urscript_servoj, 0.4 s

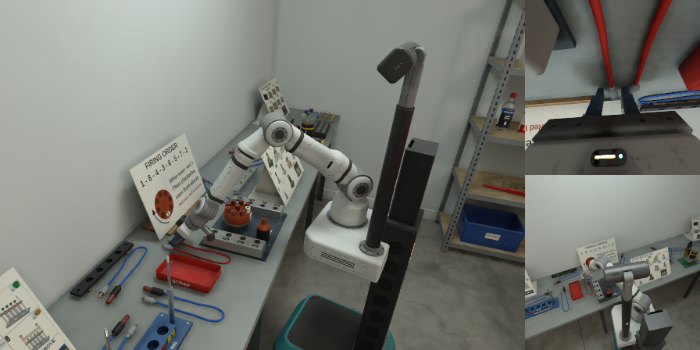R joints -43 50 97 87 -19 119, 608 410 819, 60 12 -79, -19 98 0, 31. Torso joints 490. Base. Camera -206 1300 1716, 40 -79 -45, -87 -48 6
servoj([-0.7473, 0.8788, 1.6921, 1.5204, -0.3292, 2.0808])
rq_move(182)
set_torso([0.490])
set_base([0.000, 0.000, 0.0000])

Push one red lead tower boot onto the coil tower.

servoj([-0.7445, 0.8935, 1.6793, 1.4979, -0.3268, 2.1021])
